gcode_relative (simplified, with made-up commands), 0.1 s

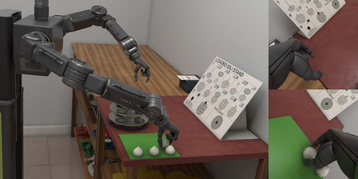R 642 -360 25, 0 0 -100, 84 54 0, 21, tips 13 15 105, 13 59 106, 5 37 62, -8 34 55, -17 33 50. L 542 178 105, -2 -24 -97, -100 9 0, 27, tips 13 -12 104, 13 -66 105, 5 -36 63, -8 -34 56, -18 -33 50. Base. Camera 463 -1672 703, 2 94 -33, 100 1 9

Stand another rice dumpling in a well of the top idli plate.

T1 G91 G1 X-0.9 Y0.3 Z8.2 A0.0 B0.0 C0.0 S5.1
T1 M100 (middle) 0.0 0.0 -1.0
